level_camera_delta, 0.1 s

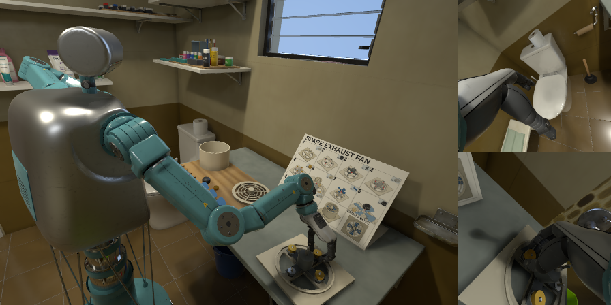R 301 580 532, 0 100 0, 57 0 -82, 23, tips 15 28 124, 24 67 125, 7 65 124. L -540 470 1222, 0 100 0, -28 0 -96, 96, tips 15 12 123, 21 -106 124, 4 -106 125. Base. Camera 627, 2 42 91, 100 -4 0

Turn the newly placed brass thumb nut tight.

R500500500500454500499t500501500i500500500m500500500 L500500500 B500500500
